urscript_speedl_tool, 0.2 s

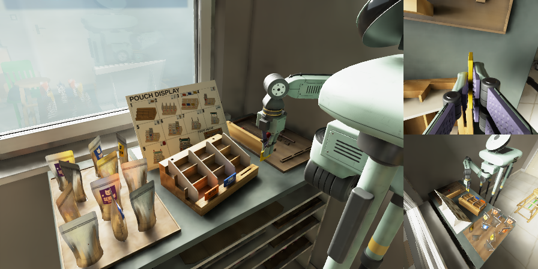R 240 485 776, 1 100 2, 65 1 -76, 4. Base. Camera 585, 0 48 88, 100 0 0

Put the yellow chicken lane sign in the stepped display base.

speedl(in_tool([-0.224, -0.030, -0.006, -0.04, -0.01, -0.18]), a=5)
rq_move(255)
set_base([0.000, 0.000, 0.00])
